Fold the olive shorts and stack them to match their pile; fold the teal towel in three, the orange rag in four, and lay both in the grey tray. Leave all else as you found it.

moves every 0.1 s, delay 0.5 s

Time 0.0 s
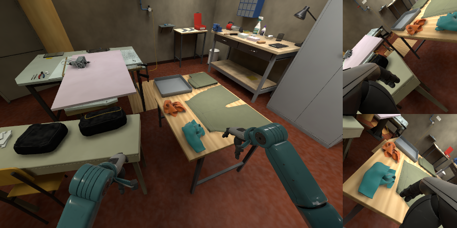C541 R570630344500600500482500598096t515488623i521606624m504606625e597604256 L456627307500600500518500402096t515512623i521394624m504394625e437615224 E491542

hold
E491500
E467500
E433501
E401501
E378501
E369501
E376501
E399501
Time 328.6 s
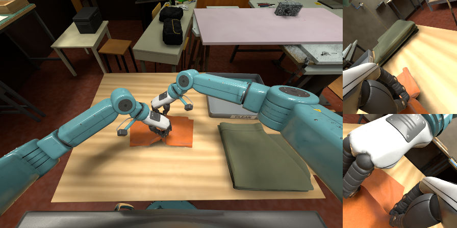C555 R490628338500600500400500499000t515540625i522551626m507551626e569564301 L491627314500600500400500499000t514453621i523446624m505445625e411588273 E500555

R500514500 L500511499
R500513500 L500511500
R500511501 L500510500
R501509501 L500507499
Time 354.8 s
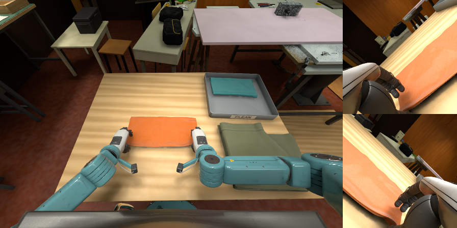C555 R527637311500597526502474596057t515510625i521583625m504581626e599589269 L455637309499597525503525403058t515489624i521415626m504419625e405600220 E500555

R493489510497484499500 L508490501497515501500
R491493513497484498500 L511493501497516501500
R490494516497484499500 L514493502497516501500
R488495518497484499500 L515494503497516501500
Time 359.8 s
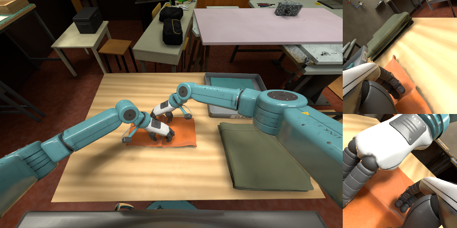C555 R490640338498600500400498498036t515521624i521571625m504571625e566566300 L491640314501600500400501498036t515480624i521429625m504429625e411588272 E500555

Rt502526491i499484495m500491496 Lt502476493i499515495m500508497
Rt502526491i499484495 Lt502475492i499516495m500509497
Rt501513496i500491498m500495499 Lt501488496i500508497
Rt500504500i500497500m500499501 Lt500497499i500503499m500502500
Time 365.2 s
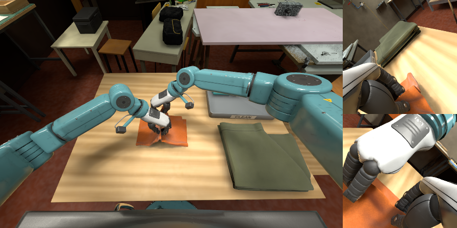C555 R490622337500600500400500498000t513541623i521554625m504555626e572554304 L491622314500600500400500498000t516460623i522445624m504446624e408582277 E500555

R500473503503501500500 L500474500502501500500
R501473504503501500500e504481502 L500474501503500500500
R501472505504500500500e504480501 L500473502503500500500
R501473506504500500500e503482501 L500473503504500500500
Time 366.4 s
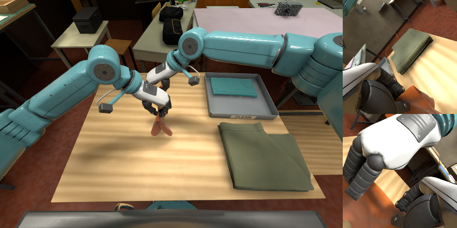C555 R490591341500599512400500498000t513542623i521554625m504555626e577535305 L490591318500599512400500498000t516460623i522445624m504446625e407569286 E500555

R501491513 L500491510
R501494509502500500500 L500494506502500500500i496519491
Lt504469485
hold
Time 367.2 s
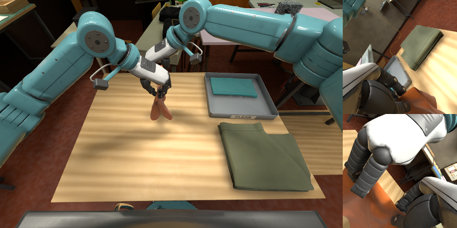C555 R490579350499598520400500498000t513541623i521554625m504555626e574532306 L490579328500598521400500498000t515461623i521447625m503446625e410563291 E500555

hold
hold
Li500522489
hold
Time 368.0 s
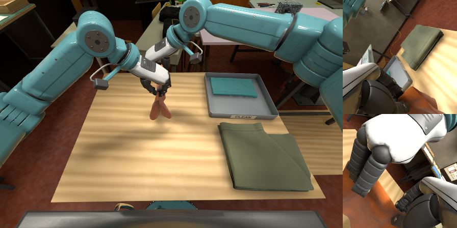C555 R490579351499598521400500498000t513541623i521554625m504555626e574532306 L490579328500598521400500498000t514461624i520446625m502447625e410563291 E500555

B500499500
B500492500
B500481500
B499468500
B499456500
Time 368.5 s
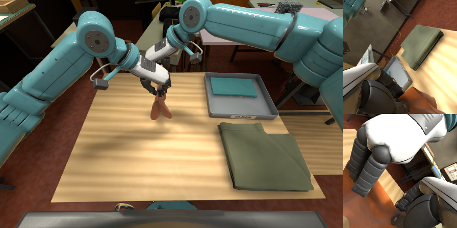C555 R490579351499598521400500498000t513541623i521554625m504555626e574532306 L490579328500598521400500498000t514461624i520447625m502447625e410563291 E500555

B499447500
B499440500
B498437500
B498437500
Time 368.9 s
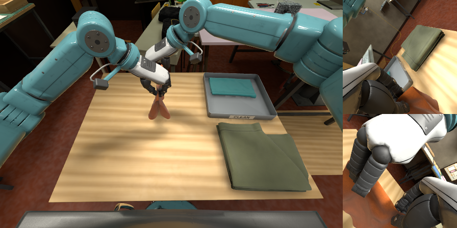C555 R490579351500598521400500498000t513541623i521554625m504555626e577532306 L490579328500598521400500498000t514461624i520447625m502447625e413563291 E500555

B499440500
B499445500
B499452500
B499462500
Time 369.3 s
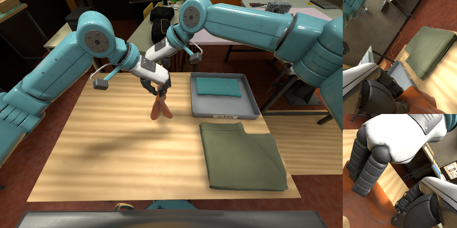C555 R490579351500598521400500498000t513541623i521554625m504555626e578532306 L490579328500598521400500498000t514461624i520447625m502447625e413563291 E500555

B500474500
B500487500
hold
hold
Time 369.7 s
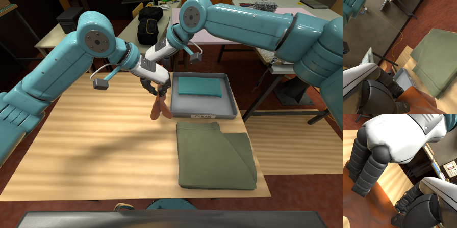C555 R490579351499598521400500498000t513541623i521554625m504555626e574532306 L490579328499598521400500498000t514461624i520447625m502447625e409563291 E500555

hold
R501500501
hold
hold
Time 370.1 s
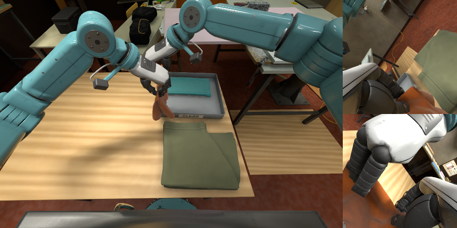C555 R490579351499598521400500498000t513541623i521554625m504555626e574532306 L490579328499598521400500498000t514461624i520447625m502447625e409563291 E500555

R500500500 L500500500
hold
R500499500 L500499500
Re501502502 L500498499e500503504
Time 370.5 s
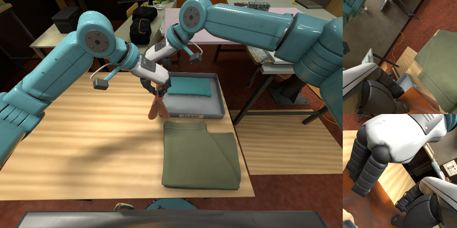C555 R490579351499598521400500498000t513541623i521554625m504555626e574532306 L490579328499598521400500498000t514461624i520447625m502447625e410563291 E500555

R500499500e502505503 Le501506507
Re503507504 Le501508509
Re503507504 Le501508510
Re503509505 Le502510511
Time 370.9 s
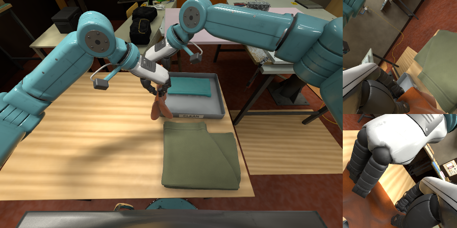C555 R490579350499598521400500498000t513541623i521554625m504555626e574532306 L490580328500598521400500498000t514461624i520447625m502447625e410563291 E500555

Re502509506 Le503511512
Re502510506 Le503510513
Re502510506 Le503510513
Re502510506 Le503510513
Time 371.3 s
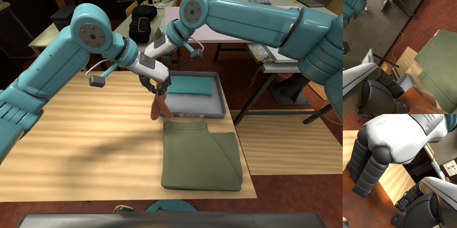C555 R490574348499598521400500498000t513541623i521554625m504555626e575529305 L490574326500598521400500498000t514461624i520447625m502447625e410561292 E500555

Re501509505 Le503509512
R500500500e501508505 L500500500e503507510
Re501506504 L500500500e502506508
R500500501 Le502505506
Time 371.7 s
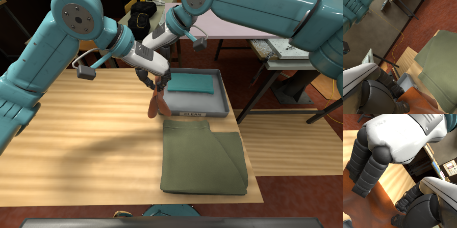C555 R490566344499598521400500498000t513541623i521554625m504555626e576525304 L490566322500598521400500498000t514461624i520447625m502447625e411557293 E500555

R500501501 L500501500
hold
hold
hold
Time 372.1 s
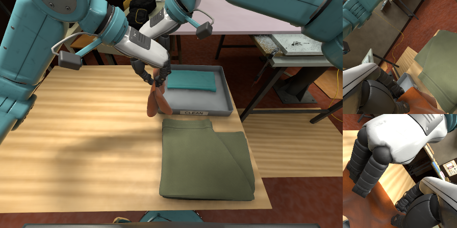C555 R490558340500598521400500498000t513541623i521554625m504555626e577521302 L490558318500598521400500498000t514461624i520447625m502447625e412553294 E500555

hold
hold
R500500500
hold
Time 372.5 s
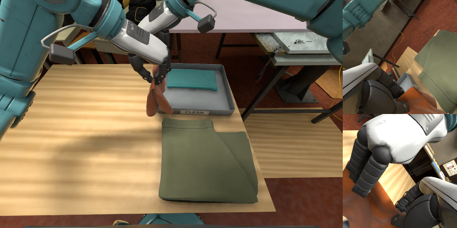C555 R490556340499598521400500498000t513541623i521554625m504555626e577519301 L490556317500598521400500498000t514461624i520447625m502447625e413552294 E500555

hold
hold
R501500501 L500500500
R502500505 L502500504499500500500
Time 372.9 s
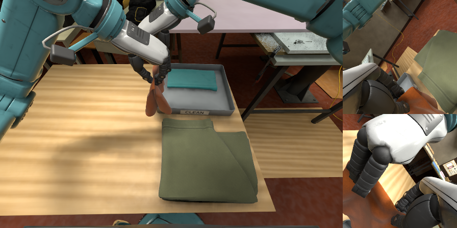C555 R490556340499598521400500498000t513541623i521554625m504555626e577520301 L490556317500598521400500498000t514461624i520447625m502447625e413552293 E500555

R505501510499501500500 L503500509498501500500
R507502515 L505501515497501500500
R508502519499502500500 L506502518496502500500
R508503520499502501500 L507502519496502501500
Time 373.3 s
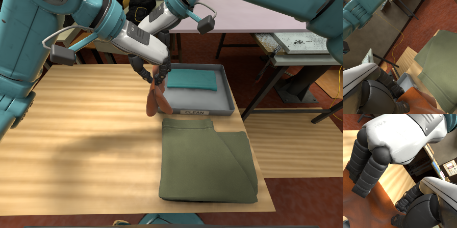C555 R490556340499598521400500498000t513541623i521554625m504555626e577519301 L490556317500598521400500498000t514461624i520447625m502447625e413552293 E500555

R508504520499502501500 L507503520496502501500
R507504521499502500500 L507503520497502500500
R506504521 L506504520497502500500
R506505521499501500500 L505505520496501500500
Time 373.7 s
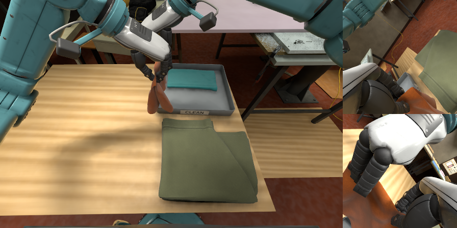C555 R492556344500598520400500499000t513541623i521554625m504555626e576521302 L492557322500598518400500499000t514461624i520447625m502447625e416551295 E500555

R505505520 L505506520496500500500
R505507520 L505507520496500500500
R504508520499500500500 L505507519497500500500
R504508519 L505508517497500500500
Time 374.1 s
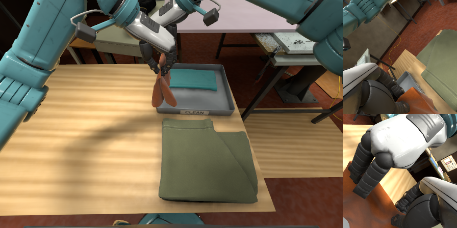C555 R495558354500598517400499502000t513541623i521554625m504555626e573523303 L495558331500599511400499503000t514461624i520447625m502447625e422550297 E500555

R504507516 L504508515497500500500
R503506512 L503506511498500500500
R502505509500500499500 L502505508499500500500
R501503506 L501503504
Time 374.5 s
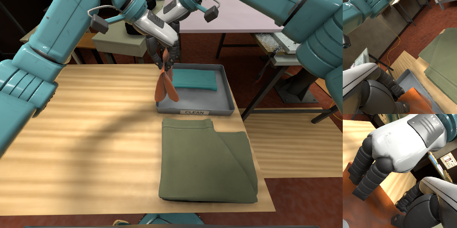C555 R497561361499599516400499503000t513541623i521554625m504555626e566526304 L496561338500600506400499503000t514461624i520447625m502447625e428548299 E500555

hold
hold
hold
hold
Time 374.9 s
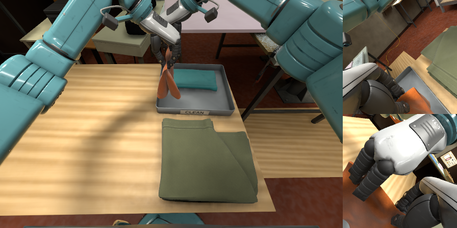C555 R498563367499599515400499502000t513542623i521554625m504555626e560527304 L498563344500600502400500503000t514461624i520447625m502447625e432547300 E500555

hold
hold
hold
R500504500 L500505499
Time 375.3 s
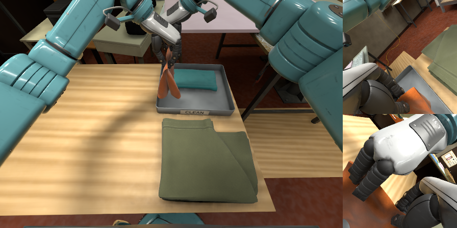C555 R498564368500599514400500502000t513542623i521554625m504555626e558527304 L498564345500600502400500503000t514461624i520447625m502447625e432547300 E500555

R500510499 L500511498
R501516499 L500516497
R501518499 L500518497
R501518499 L501519498
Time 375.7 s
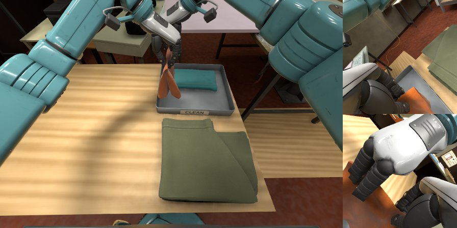C555 R498564368500599514400500502000t513542623i521554625m504555626e558527304 L498564345500600502400500503000t514461624i520447625m502447625e432547300 E500555

R502516499e509506500 L502517498
R502514499 L502515498
R503512500 L503512498
R507509500 L507509499
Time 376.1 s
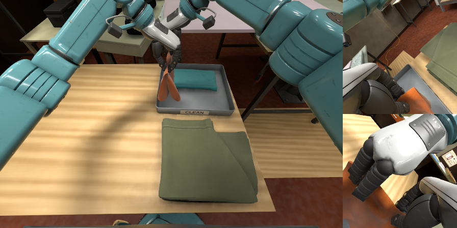C555 R498570367500599514400500502000t513542623i521554625m504555626e561530304 L498570344500600502400500503000t514461624i520447625m502447625e431550299 E500555

R512507500 L511508499
R516505501 L516507499
R519505501 L519506499501500500500
R520505501501500500500 L520505499
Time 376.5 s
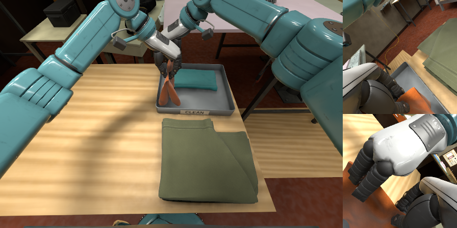C555 R499575367500599515400500502000t513542623i521554625m504555626e563533304 L499575344500600502400500503000t514461624i520447625m502447625e431554298 E500555

R520506501 L519505499
R518506500 L518506499
R517507500 L517508499501500500500
R516508500 L516508499
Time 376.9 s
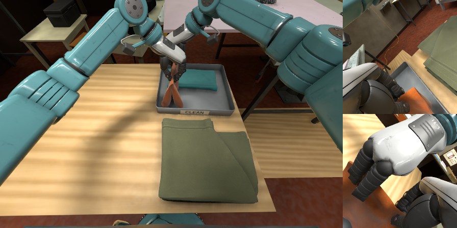C555 R505578367500599515400500502000t513542623i521554625m504555626e569534304 L505578344500600503400500503000t514461624i520447625m502447625e435555299 E500555

R515508500501500500500 L516508498
R515508500e514502496 L516509498
R516509500e513502497 L515510498501500500500
R515509500e511503497 L515510498
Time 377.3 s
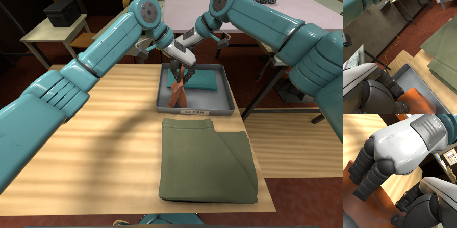C555 R513581367500599515400500503000t513542623i521554625m504555626e575537303 L512581344500600504400499503000t514461624i520447625m502447625e441555299 E500555

R514509500 L515510498
R515509500 L515510498e509499499
R514510499501500500500 L515510498501500500500e507497500
R514511500 L514511498e505496500
